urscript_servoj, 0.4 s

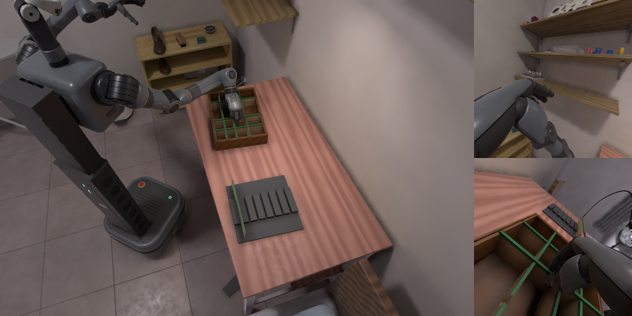R joints 37 2 37 51 -52 -106 118, 495 -468 73, -7 -5 -100, -78 -63 9, 0, tips 17 39 123, 24 55 125, 6 54 124, -14 42 57. L joints 33 62 -11 125 -130 49 -100, 556 65 498, 40 -74 -54, -90 -21 -38, 96, tips 17 13 122, 29 -106 123, 6 -107 125, -18 -107 121. Torso joints 739. Base. Camera -440 -927 1187, 51 26 -82, 43 -90 -2
servoj([0.6470, 0.0353, 0.6374, 0.8974, -0.9089, -1.8481, 2.0644]) # right
rq_move(255) # right
set_thumb([0.017, 0.039, 0.123]) # right
set_index([0.024, 0.055, 0.125]) # right
set_middle([0.006, 0.054, 0.124]) # right
set_ring([-0.014, 0.042, 0.057]) # right
servoj([0.5711, 1.0848, -0.1857, 2.1879, -2.2647, 0.8516, -1.7492]) # left
rq_move(0) # left
set_thumb([0.017, 0.013, 0.122]) # left
set_index([0.029, -0.106, 0.123]) # left
set_middle([0.006, -0.107, 0.125]) # left
set_ring([-0.018, -0.107, 0.121]) # left
set_torso([0.739])
set_base([0.000, 0.000, 0.0000])

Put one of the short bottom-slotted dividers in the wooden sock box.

servoj([0.6452, 0.0369, 0.6405, 0.8807, -0.9024, -1.8366, 2.0749]) # right
set_ring([-0.013, 0.042, 0.057]) # right
servoj([0.5771, 1.0816, -0.1901, 2.1849, -2.2669, 0.8546, -1.7491]) # left
set_base([0.000, 0.000, -0.0004])
